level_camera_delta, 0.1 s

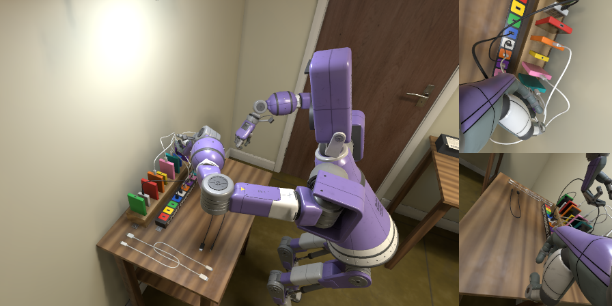R 144 930 1094, -2 100 -3, -68 -4 -74, 10, tips 17 30 106, 17 65 108, 7 44 74, -10 40 66. L -155 785 954, -58 12 80, 5 -98 19, 15, tips 15 -32 125, 23 -61 125, 6 -62 126, -10 -40 66. Base. Camera 1049, 5 66 75, 100 -8 0

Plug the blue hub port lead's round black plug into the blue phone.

R500500500500500500499t500500500i500500500m500500500r500500500 L499496499500500500500t500500500i500499500m500500500r500500500 B500500500
